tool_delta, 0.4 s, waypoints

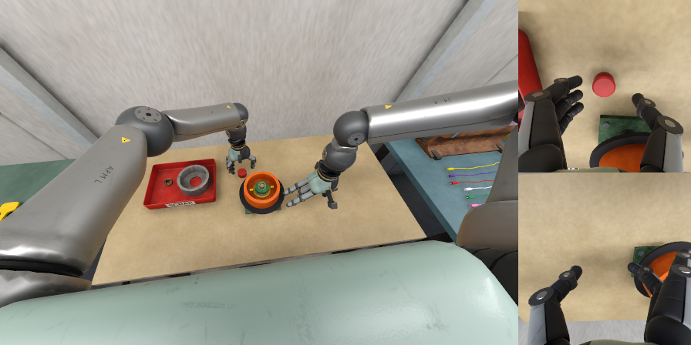R 198 571 280, 0 100 1, -99 0 -17, 69, tips 0 -44 145, 23 101 131, 0 43 147, -23 101 131. L -84 675 481, 0 100 0, 99 0 13, 75, tips 0 52 146, 23 -41 147, 0 -41 147, -23 -40 147. Base. Head -7 56. Camera 740, 0 83 55, 100 0 0

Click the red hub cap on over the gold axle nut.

R527447505500500500500t500500500i500502498m500501501r500502498 L500500500500500500484t500486499i500508500m500508500r500508500 B500500500 E500500
